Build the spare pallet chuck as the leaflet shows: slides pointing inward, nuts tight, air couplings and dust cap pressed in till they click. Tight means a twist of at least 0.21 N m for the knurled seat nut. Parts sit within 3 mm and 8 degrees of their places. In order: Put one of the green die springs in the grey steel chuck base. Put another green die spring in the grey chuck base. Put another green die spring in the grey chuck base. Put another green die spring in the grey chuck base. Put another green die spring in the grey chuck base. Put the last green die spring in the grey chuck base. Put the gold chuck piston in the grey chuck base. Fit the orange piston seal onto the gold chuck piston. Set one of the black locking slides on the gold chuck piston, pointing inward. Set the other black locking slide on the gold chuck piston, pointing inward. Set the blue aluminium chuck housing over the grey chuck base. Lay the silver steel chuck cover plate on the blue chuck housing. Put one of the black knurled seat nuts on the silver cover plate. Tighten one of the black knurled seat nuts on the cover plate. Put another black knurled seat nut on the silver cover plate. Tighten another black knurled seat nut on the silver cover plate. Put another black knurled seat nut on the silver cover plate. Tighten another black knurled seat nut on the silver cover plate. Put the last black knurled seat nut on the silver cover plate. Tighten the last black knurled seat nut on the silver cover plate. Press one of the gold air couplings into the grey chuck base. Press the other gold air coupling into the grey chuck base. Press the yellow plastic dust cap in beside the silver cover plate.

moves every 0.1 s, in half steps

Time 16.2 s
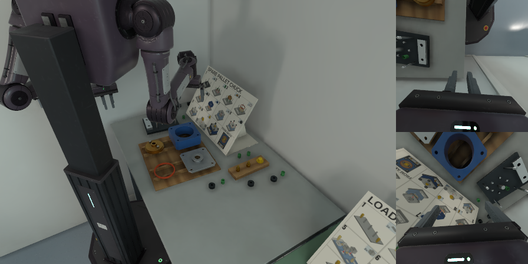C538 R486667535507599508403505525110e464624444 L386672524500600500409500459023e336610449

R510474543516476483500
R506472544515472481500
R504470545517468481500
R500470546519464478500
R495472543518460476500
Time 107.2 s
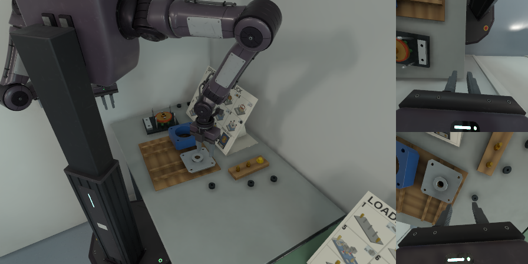C538 R502677445500600500581500441048e531544409 L386672524500600500409500459023e337610449

R543500417500518500500e482456480
R533508434500514500500
R522518454500510500500
R512522476500506500500e513508517
R504518493
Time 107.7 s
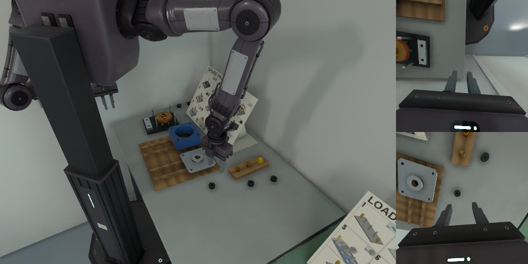C538 R512680427500600500572500430048e530539408 L386672524500600500409500459023e337610449

R498510499
R498502501
hold
hold
hold
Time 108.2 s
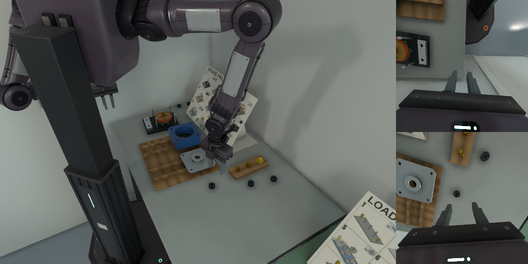C538 R512682427500600500572500430048e531540409 L386672524500600500409500459023e337610449

R498500501
R496500501500502500500
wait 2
R498498501
hold
B500500499
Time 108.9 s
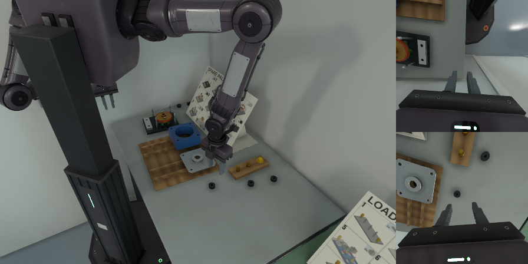C538 R512682428500600500571500429048e531540409 L386672524500600500409500459023e337610449

B501499493
B504498481
B506497468
B509496456
B511495446
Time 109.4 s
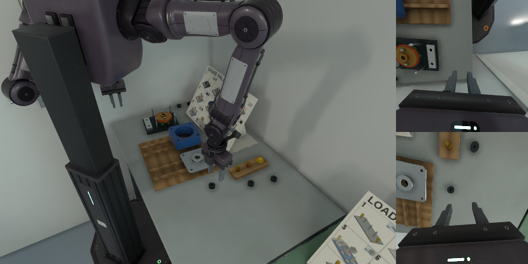C538 R512682418500600500562500422048e529540400 L397672528500600500405500470023e339610457

B512494437
B513494431
B514493428
B514493427
B514493428
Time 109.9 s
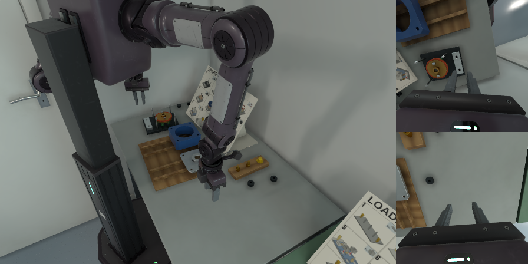C538 R506682396500600500539500408048e518540375 L426672533500600500400500497023e349610480

B513494432
B511494440
B510495448
B508496459
B506498471
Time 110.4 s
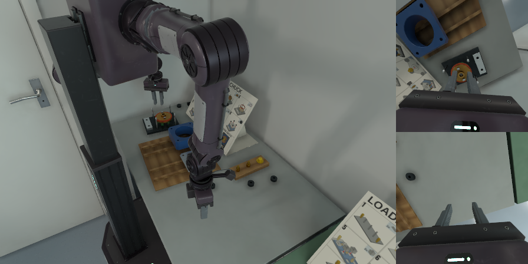C538 R498682382500600500520500402048e504540357 L447672532500600500401500517023e363610496

B503499484
hold
hold
hold
hold
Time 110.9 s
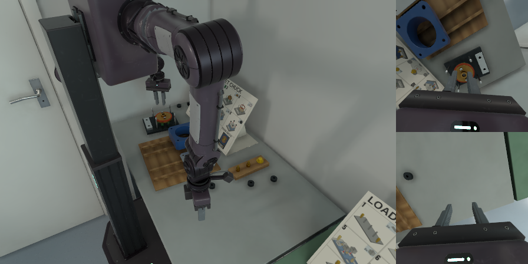C538 R497682381500600500518500402048e502540355 L448672531500600500402500518023e365610498

hold
hold
R498508501e500510500 L498510501e500510500
R498524501e500526500 L496526501e500526500
R498538501e500538500 L496538501e501538502
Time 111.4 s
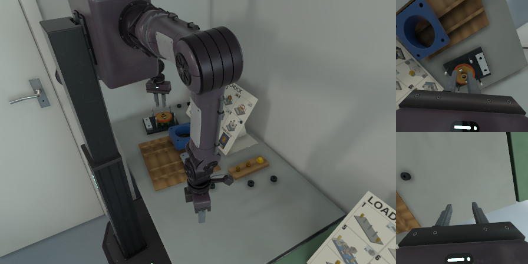C538 R497686381500600500518500402048e502543355 L448676531500600500402500518023e365612498

R498542501e502544499 L498542501e501542502
R498538501e500540500 L500540500e501542502
R498526501e496528499 L501528502e501534502
R498510501
L496502501
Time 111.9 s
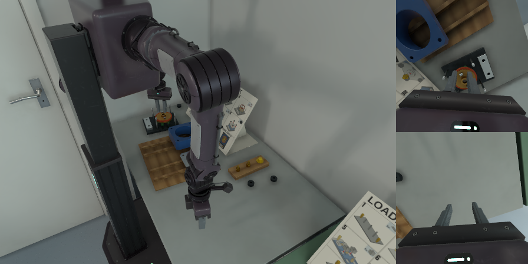C538 R497693380500600500518500402048e501552355 L449683531500600500402500519023e365622498

hold
hold
hold
L506500513500496500500
L514500527500492500519
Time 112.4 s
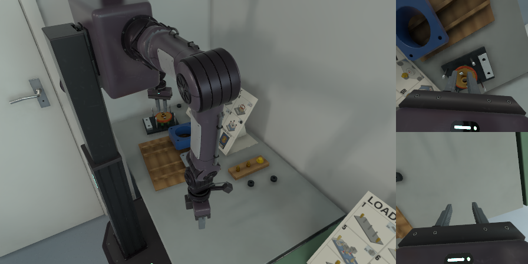C538 R497693380500600500518500402048e502552355 L449683533500600500401500516023e366622498

L523500543500484500500
L531500560500480500500
L542500575500476500500
L547500586500470500500
L548500590500470500500
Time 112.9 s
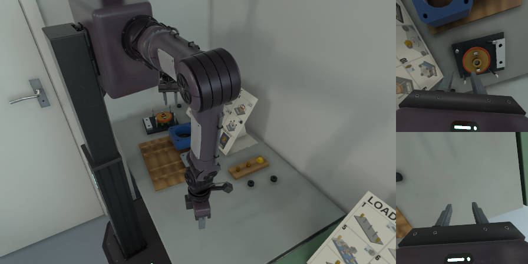C538 R497693380500600500518500402048e502552355 L460683553500600499400500493042e383631500

L548500590500474500500
L548498590500478500500
L548500590502480499500
L546506589502484499500
L545516587502488499500
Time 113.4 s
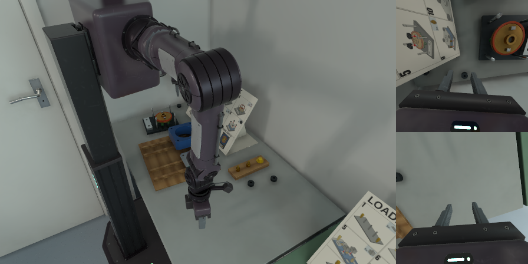C538 R497693381500600500518500402048e502552355 L474685578500600499403499474042e405636516

L540534574502492499500
L529552558
L517560537
L507560519
L502546506501502498500
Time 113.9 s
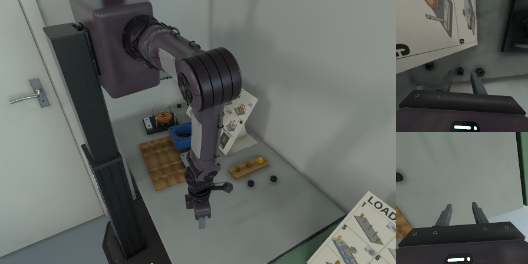C538 R497693381500600500518500402048e502552355 L480698589499600499404499472042e417634525

L499528502
L498512501500502500500
L498502501500502500500
hold
hold
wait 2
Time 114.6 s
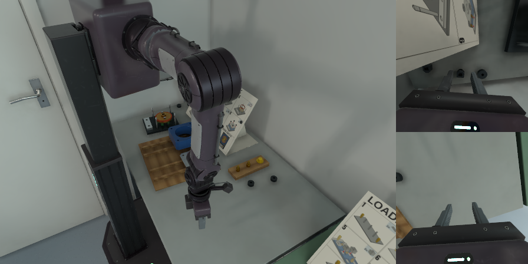C538 R497693380500600500518500402048e502552355 L480702590500600500404500473042e418634526

hold
L496500501
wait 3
L496508509508500500500
L497520518516500500500
L497532518
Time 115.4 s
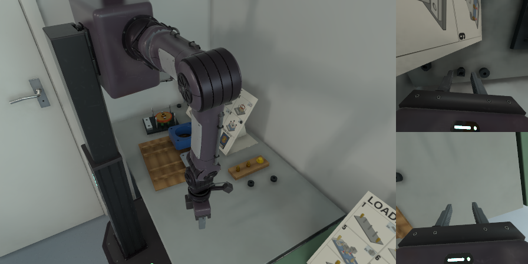C538 R497693380500600500518500402048e502552355 L480705592500600507404501473042e416634526

L497538513504500499500
L498530509
L497518505
L497508503
hold
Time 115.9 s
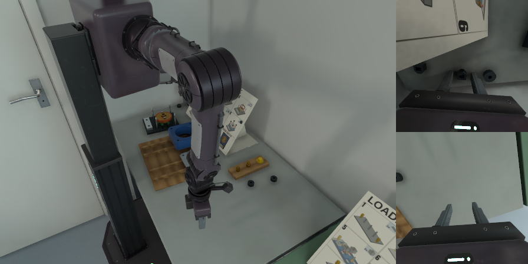C538 R497693381500600500518500402048e502552355 L480711594500600508404502473042e417634528

hold
L498500501500500500460
L498500501500500500460
L498498501500500500460
L498498501500500500462
hold
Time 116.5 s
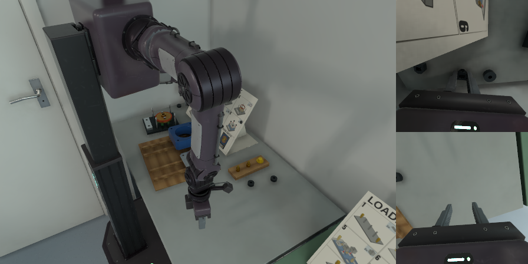C538 R497693381500600500518500402048e502552355 L480711594500600508404502473021e417634528

hold
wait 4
L498484484491500498500
L498466469483500499500
L497448474487496499500
L494434487496490501500
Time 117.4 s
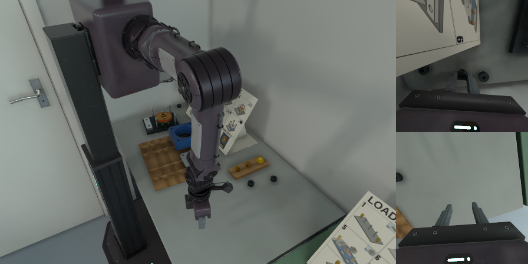C538 R497693381500600500518500402048e502552355 L480704589501600500404501472021e418634525

L485420485498486501500
L473414477498484501500
L458426462500484500500
L446444449501486502500
L435464437499488502500
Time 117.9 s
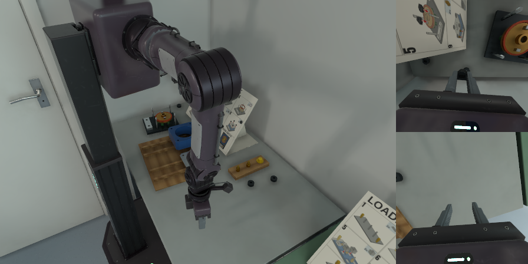C538 R497693381500600500518500402048e502552355 L471684581500600500409500459021e406636518

L429482431498490501500
L427494427e427490431
L428500429500502500500
L431500432500508500500
L437502437498512501500
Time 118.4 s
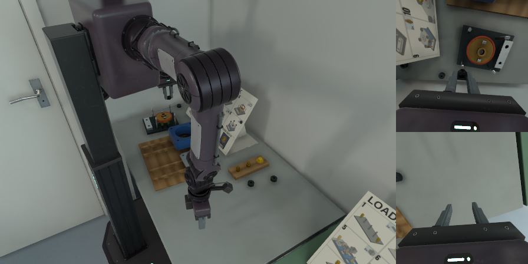C538 R497693380500600500518500402048e502552355 L453681561500600500410500457021e386632500

L449512450498512501500
L464520467500510500500
L481522483500508500500
L492520492
L496512499500502500500
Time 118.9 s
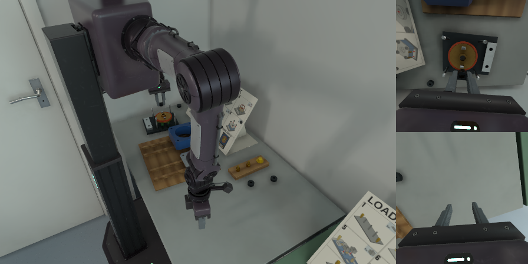C538 R497693380500600500518500402048e502552355 L445685552500600500406500465021e379627491

L498504501
hold
hold
hold
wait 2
L501508502
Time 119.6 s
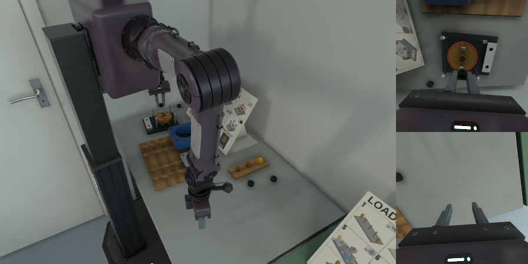C538 R497693380500600500518500402048e502552355 L445687552500600500406500466021e378627491

L502518501
L500530500
L498538499
L498536501
L498528501
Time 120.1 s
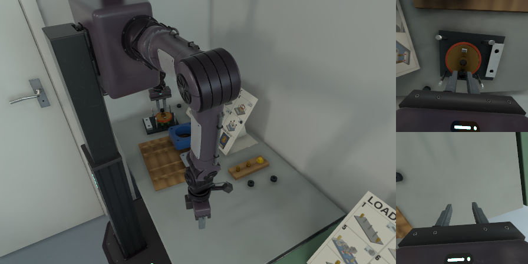C538 R497693380500600500518500402048e502552355 L445696552500600500406500466021e381627490

L498520501
L498514501
L498506501
L498502501
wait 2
L498500501500500500510
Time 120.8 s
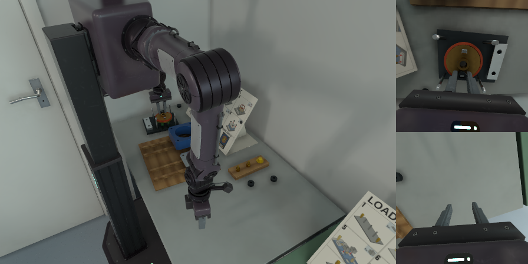C538 R497693380500600500518500402048e502552355 L445698552500600500406500466021e381627490

L498500501500500500509
hold
hold
hold
hold
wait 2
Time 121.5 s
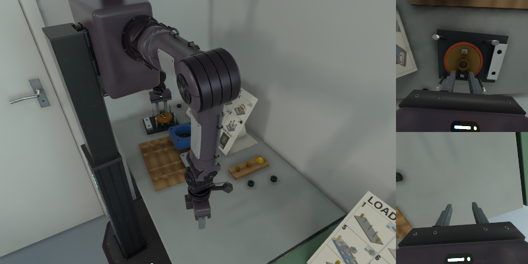C538 R497693380500600500518500402048e502552355 L445698552500600500406500466030e381627490

L498484501
L498468501
L499454502498498501500
L504442505498496501500
L520442519500492500500
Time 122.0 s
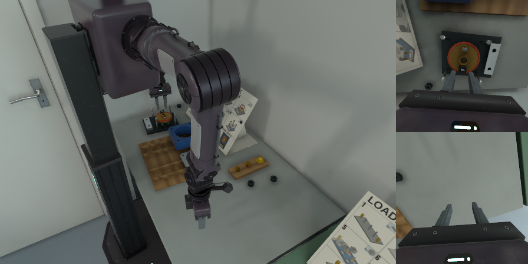C538 R497693380500600500518500402048e502552355 L445690552500600499407500464030e380627492

L539448535500488500512
L558458552500486500500
L572466565500484500500
L580472569500482500500
L579476567500482500500
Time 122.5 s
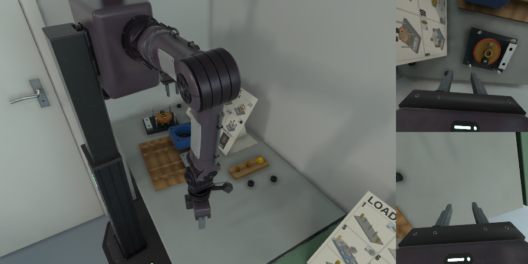C538 R497693381500600500518500402048e502552355 L462677567500600500413500451042e394635511

L579480567500484500500
L580482569500482500500
L580484569499478498500
L580486569501478498500
L579488567502478499500
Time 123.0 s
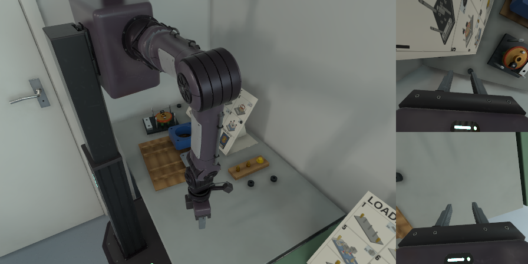C538 R497693381500600500518500402048e502552355 L485673586500600499424499435042e418633530

L579492567502476499500
L569500560501478498500
L555514549501480498500
L534536534501484498500
L516554518501490498500
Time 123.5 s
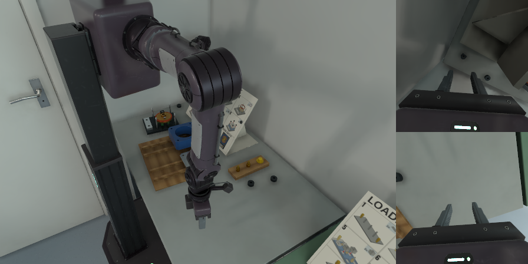C538 R497693381500600500518500402048e502552355 L503676602500600499438499421042e436624542

L502566508500492500500
L497566505500494500500
L497550503501500498500
L496536501501508498500
L496536499500518500500
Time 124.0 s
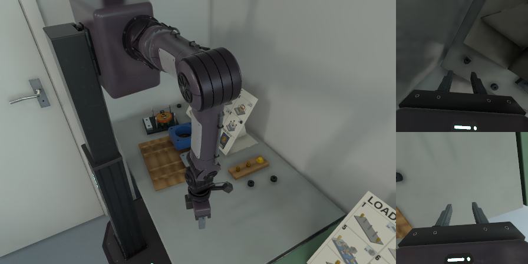C538 R497693381500600500518500402048e502552355 L503690603500600499440499420042e440622541

L496538501500524500500
L497538503501526498500
L499534502501526498500
L498524501500518500500
L498514501500510500500
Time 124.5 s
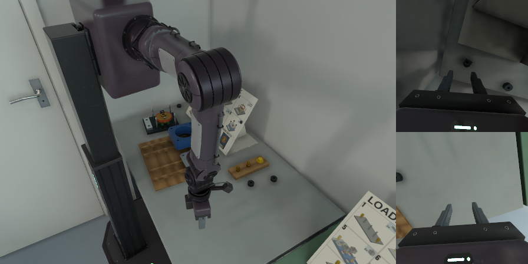C538 R497693381500600500518500402048e502552355 L503701603500600499424499436042e441621543

hold
L496500499
hold
hold
hold
